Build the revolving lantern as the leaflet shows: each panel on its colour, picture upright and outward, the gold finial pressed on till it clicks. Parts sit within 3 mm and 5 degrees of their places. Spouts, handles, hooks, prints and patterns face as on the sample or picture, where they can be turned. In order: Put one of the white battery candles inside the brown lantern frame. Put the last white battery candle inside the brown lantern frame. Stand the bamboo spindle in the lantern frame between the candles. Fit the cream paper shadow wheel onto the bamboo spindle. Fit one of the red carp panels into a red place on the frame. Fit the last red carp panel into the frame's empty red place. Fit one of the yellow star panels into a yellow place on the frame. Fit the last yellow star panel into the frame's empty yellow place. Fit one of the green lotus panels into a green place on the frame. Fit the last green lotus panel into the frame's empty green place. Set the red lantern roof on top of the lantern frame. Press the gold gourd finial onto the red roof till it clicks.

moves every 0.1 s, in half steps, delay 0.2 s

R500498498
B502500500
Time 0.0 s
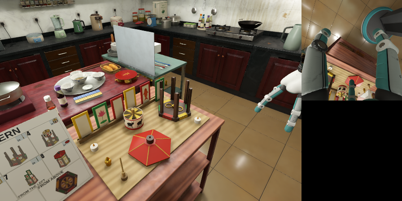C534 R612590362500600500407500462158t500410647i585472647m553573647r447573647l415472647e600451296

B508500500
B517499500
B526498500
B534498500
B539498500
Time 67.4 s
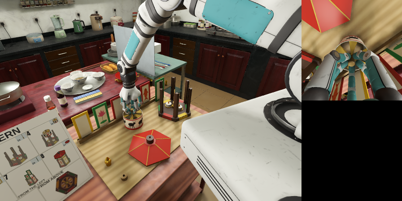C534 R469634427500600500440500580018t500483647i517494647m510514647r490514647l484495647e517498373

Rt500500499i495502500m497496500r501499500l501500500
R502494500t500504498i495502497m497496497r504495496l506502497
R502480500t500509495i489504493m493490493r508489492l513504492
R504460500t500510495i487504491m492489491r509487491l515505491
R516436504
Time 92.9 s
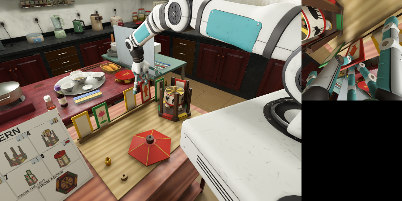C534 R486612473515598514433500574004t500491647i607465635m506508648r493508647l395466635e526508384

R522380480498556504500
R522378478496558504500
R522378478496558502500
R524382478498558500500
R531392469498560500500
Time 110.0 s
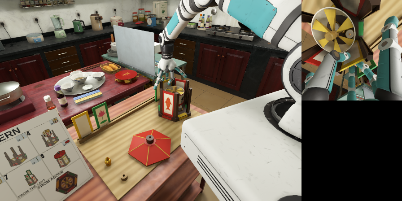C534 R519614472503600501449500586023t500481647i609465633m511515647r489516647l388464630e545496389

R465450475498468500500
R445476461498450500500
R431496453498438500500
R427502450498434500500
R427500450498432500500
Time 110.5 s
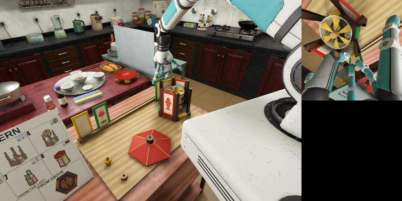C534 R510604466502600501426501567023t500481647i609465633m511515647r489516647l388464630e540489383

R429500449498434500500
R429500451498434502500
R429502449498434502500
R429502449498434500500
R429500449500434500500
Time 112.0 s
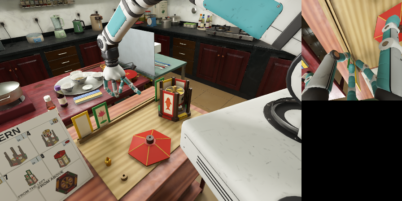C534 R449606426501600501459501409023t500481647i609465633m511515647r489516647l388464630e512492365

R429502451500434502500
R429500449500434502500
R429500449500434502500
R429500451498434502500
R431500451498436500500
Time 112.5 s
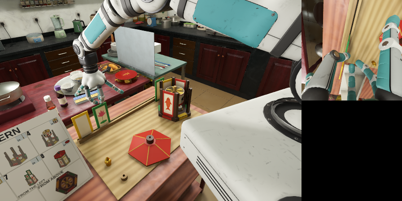C534 R429607413501600500520500402023t500481647i609465633m511515647r489516647l388464630e502500358

R435502455500440500500
R451508463500454502500
R474516477500472502500
R490514490500488502500
R500508496
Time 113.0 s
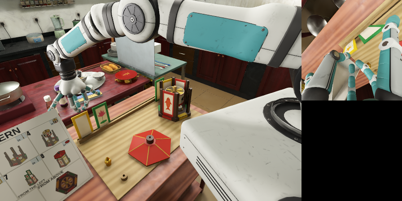C534 R412609402500600500566500425023t500481647i609465633m511515647r489516647l388464630e495514353

hold
hold
hold
R504508500
R504520500
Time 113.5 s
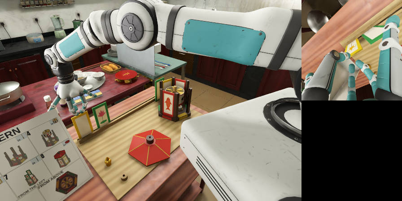C534 R411611401500600500568500427023t500481647i609465633m511515647r489516647l388464630e495515353

R504530500
R504528502
R506526500
R504520500
R504512498
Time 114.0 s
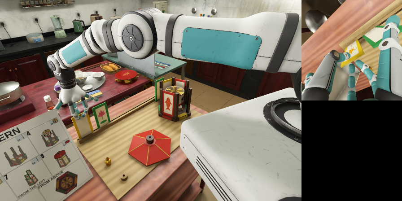C534 R411618402500600500568500427023t500481647i609465633m511515647r489516647l388464630e495521354

R504502498
hold
hold
R504498498t500503500m499498500r502498500
Rt500506500m497496500r504495500
R504500498m497496500
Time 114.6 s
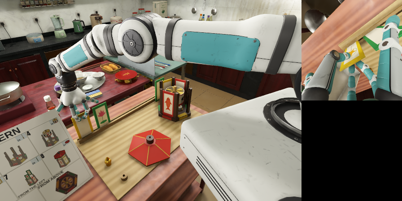C534 R411620402500600500568500427023t500481647i609465633m511515647r489516647l388464630e495523354

Rt500506499m497495499r504494499
R504500498t500506499m497495499r504494499
Rt500506500m497496500
Rt500505500m497496500r504495500
Rt500499500m496496500r501499499
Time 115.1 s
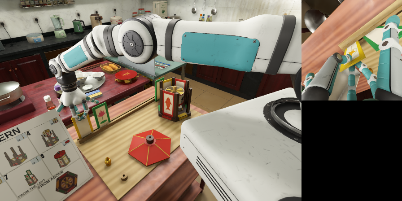C534 R411621402500600500568500427007t500489647i609465633m508510647r493509647l388464630e495524354

Rt500503498m498498498r502497498
Rt500506497i502499498m497497497r504495496l503501503
Ri499500500r504496497l506502505
Ri498500502
R504486498t500504497l505502504
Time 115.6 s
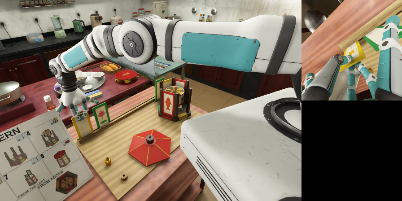C534 R411621402500600500568500427004t500491647i609465633m507508647r494508648l389464630e495524354

R504468498i499500500m496496497r503495497l505502504
R504442500500506500500l506502504
R506422498500518500500i499501501m497497498
R508408500500534500500t500505498i495502503l504501502
R508402500500552500500
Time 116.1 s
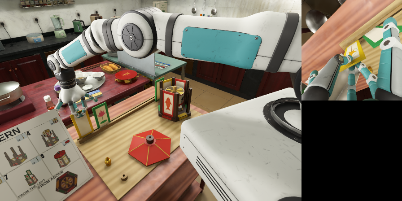C534 R411613402500600500566500425004t500491647i605466636m507508647r494508647l398467638e495515354

R510400500500564500500i497501502l501500501
R510400500500568500500i498501501
R516406500500568500500
R522416504500568500500
R532426505498568500500
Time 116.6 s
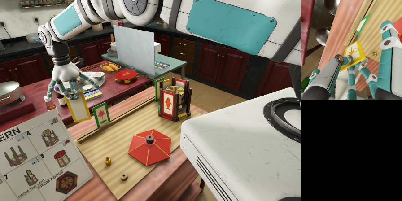C534 R412587402500600500518500402004t500491647i601467639m507509647r494508647l400468639e499498352

R542436509498568500500
R554448513500568498500
R564462515500568498500
R574474516500568500500
R584484522500568500500t500504498m496497497
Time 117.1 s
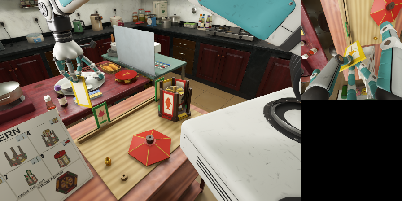C534 R423570405500600500456500410004t500491647i599468639m507509647r494508647l401468640e508481351

R591490524500566500500
R595496524500566500500
R596498522500568500500
R597498524498568498500
R595496524498568498500
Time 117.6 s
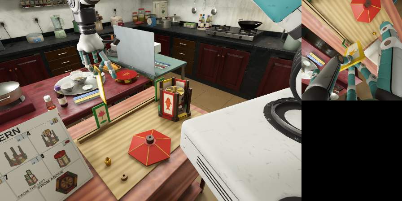C534 R446568411499600500411500454004t500491647i599468639m507509647r494508647l401468640e522466351

R595498524500568500500
R597498524502568500500
R597496524500566498500
R597496524500566498500
R597498524500568500500
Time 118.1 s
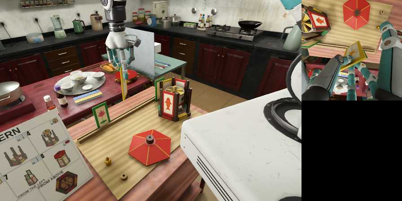C534 R471568418499600500401499517004t500491647i599468639m507509647r493508647l401468640e535458351

R599498526500568500500
R603498526500568500500
R611498528500562500500
R619498530500554498500
R627496533500540498500
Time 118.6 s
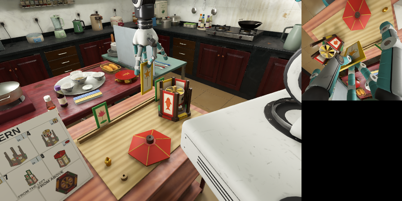C534 R497568426499600500431499572004t500491647i599468639m507509647r493508647l401468640e547453351

R629496533500524500500
R623498531500510500500
R609502528
R580510520
R546522511
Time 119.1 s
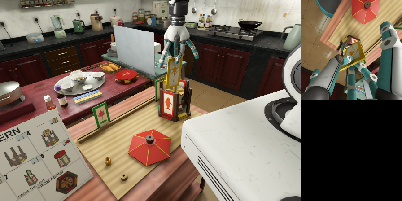C534 R530568435499600500452500588004t500491647i599468639m507509647r493508647l401468640e559451353

R518524502
R504512498
hold
hold
hold
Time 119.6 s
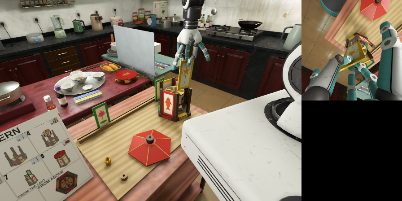C534 R539572437500600500451500587004t500491647i599468639m507509647r493508647l401468640e560452355

hold
hold
Rm497497498r505496497
hold
R502498500
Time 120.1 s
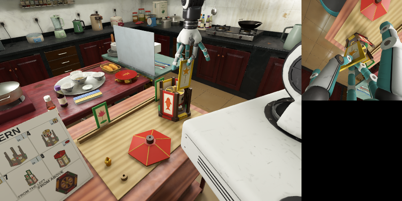C534 R539572437500600500451500587004t500491647i599468639m507509647r494508647l401468640e560452355

hold
hold
hold
R502506498500498498500
R500512500498496494500
R500514500
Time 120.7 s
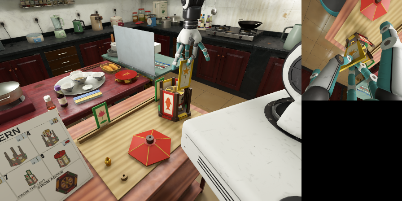C534 R539572437500600500451500587004t500491647i599468639m507509647r494508647l401468640e560452356

R502512500
R504510498
R502508496
R502508498
R502510498
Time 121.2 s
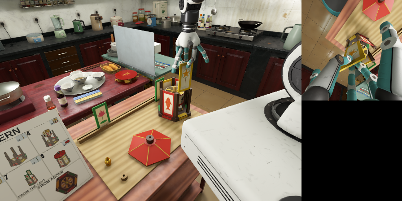C534 R539576437503600499450502587004t500491647i599468639m507509647r494508647l401468640e559454358

hold
hold
hold
R502510500
R502524500
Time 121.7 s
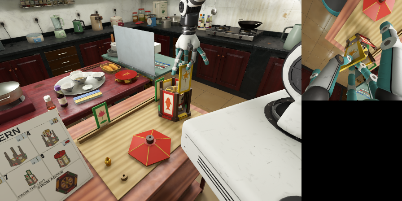C534 R539577437503600499450502587004t500491647i599468639m507509647r494508647l401468640e558454358

R502532498
R502536498
R502548498
R502562498
R502572498
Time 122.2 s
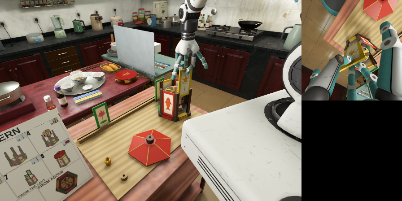C534 R539585437503600499450502587004t500491647i599468639m507509647r494508647l401468640e557458363

R502578500
R502578498
R502574498
R502558498
R502542498
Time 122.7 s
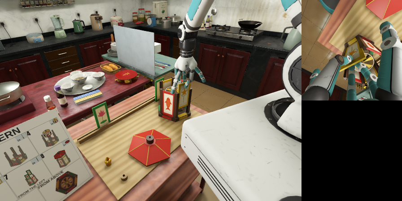C534 R539606437503600499450503587004t500491647i599468639m507509647r494508647l401468640e554468374

R502528498
R502518498
R502508498
hold
hold
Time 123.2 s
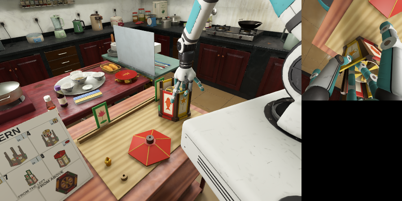C534 R539616437503600499450502587004t500491647i599468639m507509647r494508647l401468640e553472377

Rt500502499m498498499r502498499
R502500498t500499500m500499500r500499500
Rm500501500r500501500
Rt500499500m501501500r500501500
R502498500t500499500r499501500
R502496500t500498500m501501500
Rt500495499i501500499m502504499r497504499l499500499
Rt500492500i507498495m504506500r496506499l493498495
R502498498t500493500i510496493l490497493
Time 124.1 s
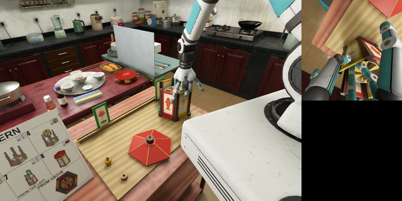C534 R539616437503600499450502587009t500488647i599468639m508510647r493510648l401468640e553472377

Ri510496493m502503500l490497493
R502494498i507497494r499502500l493498494
R502480498i504499497l496499496
R502464498l497499497
R502448500i502500499l498499498
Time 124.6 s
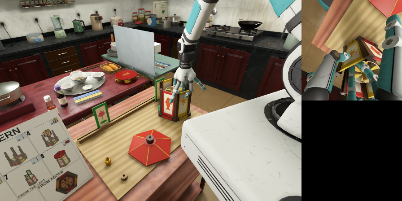C534 R539615437503600499450502587022t500481647i610464631m512515647r489515647l390464632e554471376

R498444506500498500500
R481456532500496500500l496499496
R461474563500492500500i501499499
R448488585500490498500
R440492595502490500500
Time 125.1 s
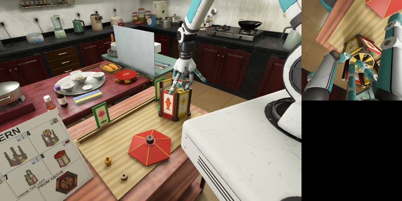C534 R536603442503600499448502585022t500481647i612464630m511515646r489515647l390464632e553469374

R438492597502488500500
R442492595502488500500
R446500587502490500500
R452510581504490502500
R459518571504492502500
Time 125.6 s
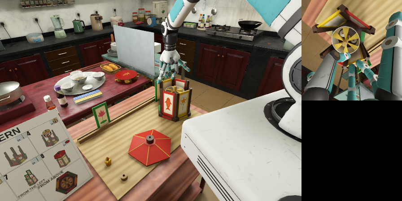C534 R519601468504600500439503580022t500481647i613463629m511515646r489516647l390465632e545490386

R467522557502494500500
R471526547502494500500
R481528532
R490526516502498502500
R498516504
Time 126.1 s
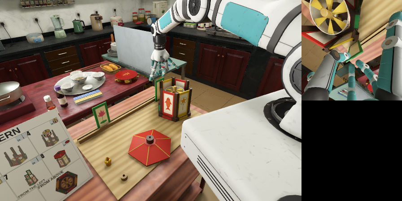C534 R509608484504600501434502575022t500481647i613463629m511515646r489516647l390465632e541517392

hold
R504498498502500500500
hold
hold
R502506498
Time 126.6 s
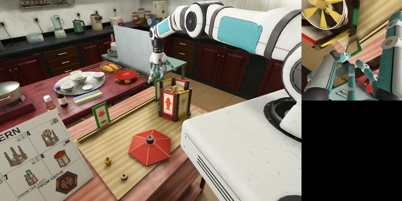C534 R508611486504600502434501575022t500481647i613463629m511515646r489516647l390465632e541520393

R502518498500498500500
R504528498
R504530498500498500500
R504526498
R504522498
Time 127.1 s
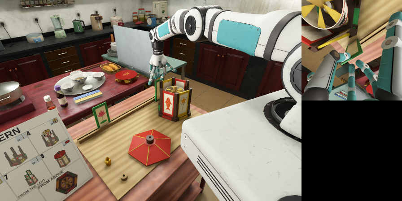C534 R508616486504600501433501574022t500481647i613463629m511515646r489516647l390465632e541526393

R504514498
hold
R504498496500498500500
hold
hold
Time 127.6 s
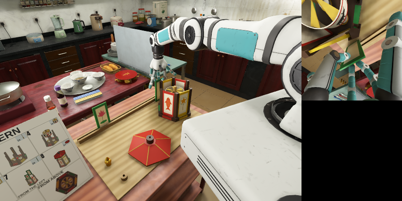C534 R508620486504600501433501574022t500481647i613463629m511515646r489516647l390465632e541530393

R502498496
hold
hold
R504496494
hold
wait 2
